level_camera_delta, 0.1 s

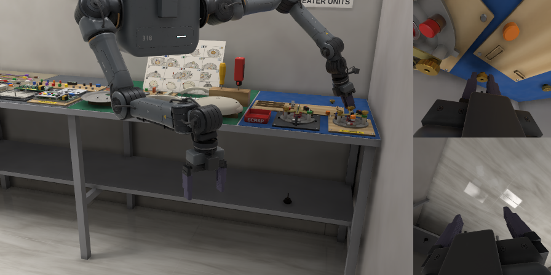R 4 534 1059, 0 100 0, -86 0 -50, 94. L 649 486 1821, 44 89 12, -26 0 97, 25. Base. Camera 531, 1 34 94, 100 -2 0

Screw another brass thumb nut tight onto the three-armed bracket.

R500500500 L444490489500500500491 B500500500
